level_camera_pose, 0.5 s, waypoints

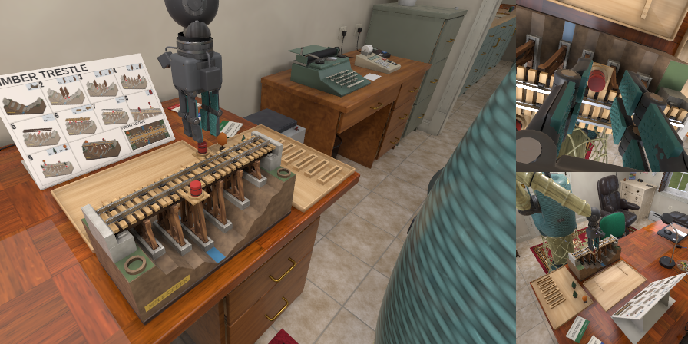R -105 283 549, 0 100 1, 69 0 72, 31. Base. Camera 525, 3 58 81, 100 -4 0
R474571387500600501569500572031 B500500500

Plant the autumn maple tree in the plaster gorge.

R474575414500600500570500572038
